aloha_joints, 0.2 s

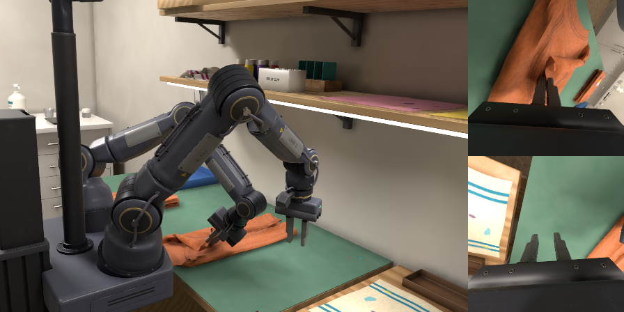R joints 32 26 25 103 -36 51 -13, 457 -315 133, 8 4 -100, -42 91 0, 27. L joints -38 78 10 74 -40 91 100, 373 -32 35, -14 67 -72, -42 62 66, 3. Torso joints 522. Base. Camera -308 -1040 615, 58 78 -24, 80 -59 4
[-0.668, 1.361, 0.169, 1.295, -0.706, 1.580, 1.741, 0.03, 0.553, 0.449, 0.428, 1.800, -0.630, 0.887, -0.224, 0.25, 0.522, 0.000, 0.000, 0.000]

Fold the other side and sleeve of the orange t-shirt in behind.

[-0.668, 1.367, 0.168, 1.288, -0.705, 1.587, 1.736, 0.00, 0.553, 0.450, 0.428, 1.800, -0.630, 0.887, -0.224, 0.25, 0.522, 0.000, 0.000, 0.000]
